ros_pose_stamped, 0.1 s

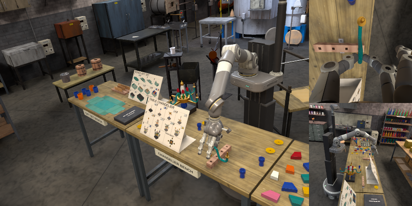R 712 320 1025, 7 1 -100, 98 21 7, 6, tips 0 -16 175, 30 99 175, 0 13 177, -30 97 176. Base. Camera 1508 1206 1958, -40 -79 -46, -85 51 -14
pose: {position: {x: 0.7119, y: 0.3198, z: 1.0250}, orientation: {x: 0.628, y: 0.777, z: 0.026, w: 0.022}}
gripper: {position: 0.0061}
thumb: {thumb_x: 0.0000, thumb_y: -0.0164, thumb_z: 0.1750}
index: {index_x: 0.0303, index_y: 0.0992, index_z: 0.1748}
middle: {middle_x: 0.0000, middle_y: 0.0130, middle_z: 0.1775}
ring: {ring_x: -0.0303, ring_y: 0.0969, ring_z: 0.1758}
base: {forward: 0.0000, left: 0.0000, turn_left: 0.000}

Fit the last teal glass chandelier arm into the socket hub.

pose: {position: {x: 0.7050, y: 0.3078, z: 1.0718}, orientation: {x: 0.649, y: 0.760, z: 0.025, w: 0.019}}
gripper: {position: 0.0000}
thumb: {thumb_x: 0.0000, thumb_y: 0.0063, thumb_z: 0.1638}
index: {index_x: 0.0303, index_y: 0.0977, index_z: 0.1755}
middle: {middle_x: 0.0000, middle_y: -0.0224, middle_z: 0.1571}
ring: {ring_x: -0.0303, ring_y: 0.0970, ring_z: 0.1758}
